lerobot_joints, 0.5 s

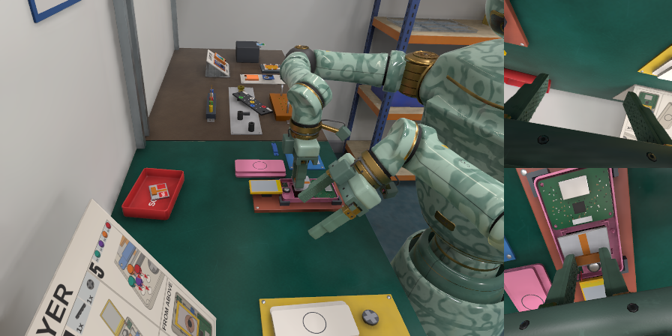R joints 105 42 -84 112 128 -115 126, 502 -168 853, 0 0 -100, 31 95 0, 28. L joints 107 23 -89 116 76 -96 108, 575 0 904, 67 -22 -71, 32 95 0, 92. Torso joints 171. Base. Camera 890 416 1338, -34 -76 -56, -92 39 4
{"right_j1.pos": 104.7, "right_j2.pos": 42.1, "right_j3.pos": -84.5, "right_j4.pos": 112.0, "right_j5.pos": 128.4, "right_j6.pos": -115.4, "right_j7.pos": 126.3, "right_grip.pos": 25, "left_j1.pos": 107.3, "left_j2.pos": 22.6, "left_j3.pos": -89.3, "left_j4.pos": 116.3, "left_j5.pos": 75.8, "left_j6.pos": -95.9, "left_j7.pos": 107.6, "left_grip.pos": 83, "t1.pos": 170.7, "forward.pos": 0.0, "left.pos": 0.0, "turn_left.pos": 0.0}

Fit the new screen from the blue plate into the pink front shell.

{"right_j1.pos": 102.9, "right_j2.pos": 41.8, "right_j3.pos": -84.4, "right_j4.pos": 111.7, "right_j5.pos": 125.8, "right_j6.pos": -114.0, "right_j7.pos": 125.4, "right_grip.pos": 18, "left_j1.pos": 107.3, "left_j2.pos": 22.7, "left_j3.pos": -89.3, "left_j4.pos": 116.3, "left_j5.pos": 75.8, "left_j6.pos": -95.8, "left_j7.pos": 107.5, "left_grip.pos": 83, "t1.pos": 170.7, "forward.pos": 0.0, "left.pos": 0.1, "turn_left.pos": 0.0}
